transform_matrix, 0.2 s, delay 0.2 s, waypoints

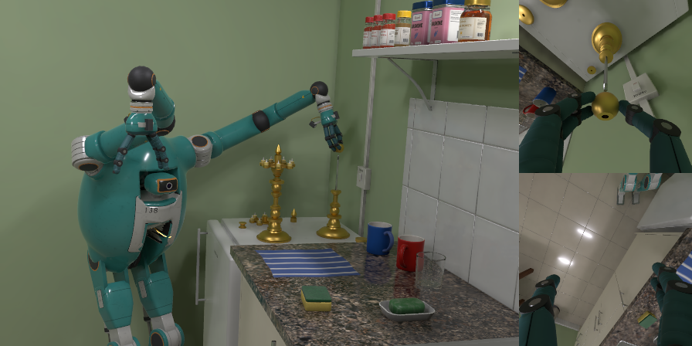R 510 -321 367, 0 0 -100, 0 100 0, 126, tips 0 -75 146, 12 74 147, -12 74 147. L 420 641 360, 38 13 -91, -32 95 0, 31, tips 0 26 145, 12 -22 146, -12 -23 147. Base. Camera 1890 -1204 633, -71 69 -17, 69 72 4
right matrix: -1.000 -0.001 0.001 0.510 -0.001 1.000 0.000 -0.321 -0.001 0.000 -1.000 0.367; gripper: 0.126; thumb: 0.000 -0.075 0.146; index: 0.012 0.074 0.147; middle: -0.012 0.074 0.147
left matrix: -0.867 -0.317 0.384 0.420 -0.289 0.948 0.131 0.641 -0.405 0.002 -0.914 0.360; gripper: 0.031; thumb: 0.000 0.026 0.145; index: 0.012 -0.022 0.146; middle: -0.012 -0.023 0.147
base: 0.000 0.000 0.000

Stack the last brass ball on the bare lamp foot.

right matrix: -1.000 0.000 0.001 0.510 0.000 1.000 0.000 -0.321 -0.001 0.000 -1.000 0.367
left matrix: -0.868 -0.313 0.385 0.420 -0.286 0.950 0.128 0.641 -0.406 0.001 -0.914 0.338; gripper: 0.017; thumb: 0.000 0.014 0.142; index: 0.012 -0.014 0.144; middle: -0.012 -0.014 0.144
